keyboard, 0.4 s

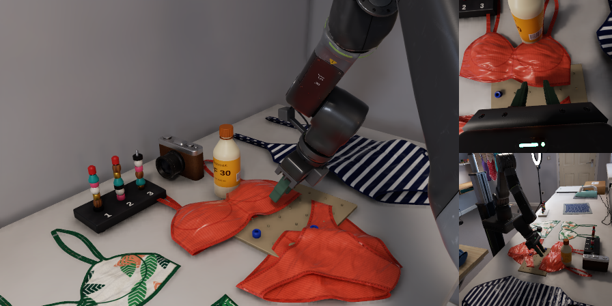R 101 467 760, -39 87 32, 64 0 77, 32. Base. Camera 526, -1 45 90, 100 1 0

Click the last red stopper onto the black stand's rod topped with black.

> d1 f22 w1
